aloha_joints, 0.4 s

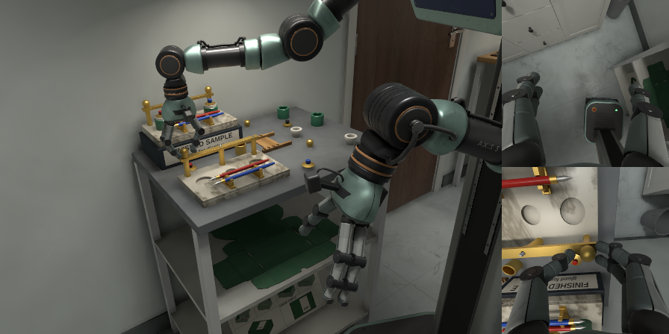R joints 44 6 45 4 -89 -26, 629 -296 104, 0 0 -100, 93 37 0, 29, tips 0 -24 146, 12 23 146, -12 22 147. L joints -13 1 125 1 -87 91, 431 241 141, 42 0 -91, 0 -100 0, 126, tips 0 75 145, 12 -74 147, -12 -74 147. Torso joints 882. Base. Camera 584 670 534, -12 -88 -46, -98 16 -6
[-0.227, 0.026, 2.188, 0.023, -1.525, 1.586, 1.00, 0.000, 0.075, 0.145, 0.012, -0.074, 0.147, -0.012, -0.074, 0.147, 0.766, 0.102, 0.793, 0.071, -1.560, -0.449, 0.23, 0.000, -0.024, 0.146, 0.012, 0.023, 0.146, -0.012, 0.022, 0.147, 0.882, 0.000, 0.000, 0.000]

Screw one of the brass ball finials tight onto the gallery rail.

[-0.227, 0.026, 2.188, 0.024, -1.525, 1.586, 1.00, 0.000, 0.075, 0.145, 0.012, -0.074, 0.147, -0.012, -0.074, 0.147, 0.779, 0.103, 0.769, 0.071, -1.549, -1.387, 0.23, 0.000, -0.024, 0.145, 0.012, 0.022, 0.146, -0.012, 0.022, 0.147, 0.882, 0.000, 0.000, 0.000]
